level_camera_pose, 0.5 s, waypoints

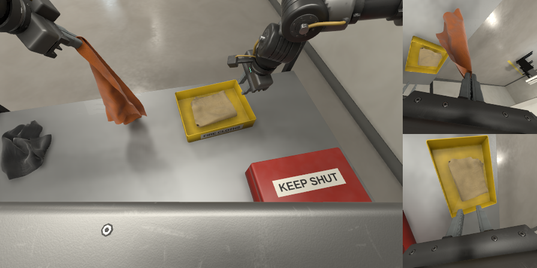R 142 463 441, -17 95 27, -26 -31 91, 29. L -285 256 380, 9 79 61, -63 -42 65, 2. Base. Head 0 61. Camera 675, 0 87 48, 100 0 0
R536616360483595527474469591029 L429564345509579561437458565002 B500500500 E500500

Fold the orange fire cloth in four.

R534616361483595527473469591029 L431564349510579560438458566000 B489500514
